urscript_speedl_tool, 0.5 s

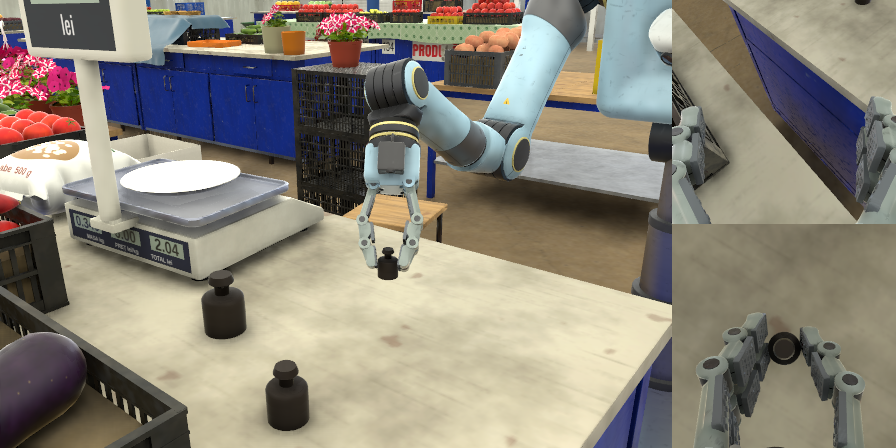R 56 313 705, -9 83 -55, -99 -1 14, 25. L 424 202 448, -85 47 -25, -17 20 96, 104. Camera 1262, -1 35 94, 100 3 0

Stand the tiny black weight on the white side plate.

speedl(in_tool([-0.104, 0.170, -0.143, -0.35, 0.00, 0.54]), a=5) # right
rq_move(255) # right
speedl(in_tool([0.000, 0.000, 0.000, 0.00, 0.00, 0.00]), a=5) # left
rq_move(0) # left
